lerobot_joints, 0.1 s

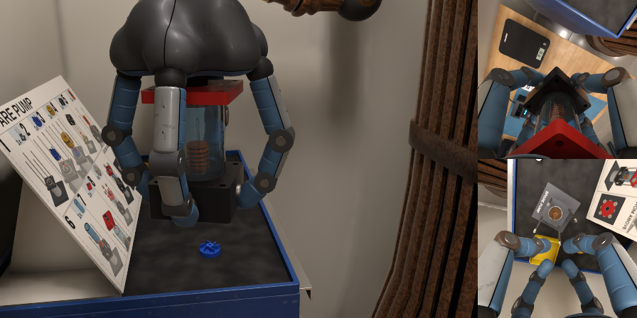R joints -4 -5 0 114 0 -109 37, 491 -212 226, 1 -1 -100, 84 -55 1, 32, tips 0 -27 176, 26 0 175, 0 24 175, -23 0 175. L joints 93 49 -113 111 44 -88 99, 480 410 228, 0 0 -100, -31 -95 0, 65, tips 0 41 179, 42 0 178, -1 -44 178, -43 1 178. Torso joints 844. Base. Camera 490 804 382, -11 -94 -31, -99 13 -2
{"right_j1.pos": -4.0, "right_j2.pos": -4.8, "right_j3.pos": 0.0, "right_j4.pos": 114.0, "right_j5.pos": -0.3, "right_j6.pos": -108.7, "right_j7.pos": 37.0, "right_grip.pos": 16, "right_thumb_x.pos": 0.0, "right_thumb_y.pos": -27.4, "right_thumb_z.pos": 176.1, "right_index_x.pos": 25.6, "right_index_y.pos": 0.1, "right_index_z.pos": 175.1, "right_middle_x.pos": 0.0, "right_middle_y.pos": 23.8, "right_middle_z.pos": 174.9, "right_ring_x.pos": -23.4, "right_ring_y.pos": 0.0, "right_ring_z.pos": 175.0, "left_j1.pos": 93.5, "left_j2.pos": 49.1, "left_j3.pos": -112.8, "left_j4.pos": 111.1, "left_j5.pos": 44.4, "left_j6.pos": -87.9, "left_j7.pos": 98.8, "left_grip.pos": 33, "left_thumb_x.pos": 0.0, "left_thumb_y.pos": 41.1, "left_thumb_z.pos": 178.7, "left_index_x.pos": 42.1, "left_index_y.pos": -0.1, "left_index_z.pos": 178.3, "left_middle_x.pos": -0.7, "left_middle_y.pos": -43.6, "left_middle_z.pos": 178.2, "left_ring_x.pos": -42.8, "left_ring_y.pos": 0.7, "left_ring_z.pos": 178.3, "t1.pos": 844.3, "forward.pos": 0.0, "left.pos": 0.0, "turn_left.pos": 0.0}

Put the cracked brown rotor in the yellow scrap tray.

{"right_j1.pos": -5.6, "right_j2.pos": -5.7, "right_j3.pos": -2.0, "right_j4.pos": 113.6, "right_j5.pos": -0.1, "right_j6.pos": -107.8, "right_j7.pos": 40.6, "right_grip.pos": 23, "right_thumb_x.pos": 0.0, "right_thumb_y.pos": -32.5, "right_thumb_z.pos": 178.9, "right_index_x.pos": 32.5, "right_index_y.pos": 0.1, "right_index_z.pos": 178.5, "right_middle_x.pos": 0.0, "right_middle_y.pos": 32.4, "right_middle_z.pos": 178.8, "right_ring_x.pos": -32.7, "right_ring_y.pos": 0.0, "right_ring_z.pos": 178.9, "left_j1.pos": 93.4, "left_j2.pos": 49.1, "left_j3.pos": -112.7, "left_j4.pos": 111.3, "left_j5.pos": 44.3, "left_j6.pos": -88.0, "left_j7.pos": 99.0, "left_grip.pos": 26, "left_thumb_x.pos": 0.0, "left_thumb_y.pos": 15.9, "left_thumb_z.pos": 167.6, "left_index_x.pos": 7.2, "left_index_y.pos": 1.7, "left_index_z.pos": 161.3, "left_middle_x.pos": -1.3, "left_middle_y.pos": -7.9, "left_middle_z.pos": 161.2, "left_ring_x.pos": -7.7, "left_ring_y.pos": 2.2, "left_ring_z.pos": 161.2, "t1.pos": 844.4, "forward.pos": 0.0, "left.pos": 0.1, "turn_left.pos": 0.0}
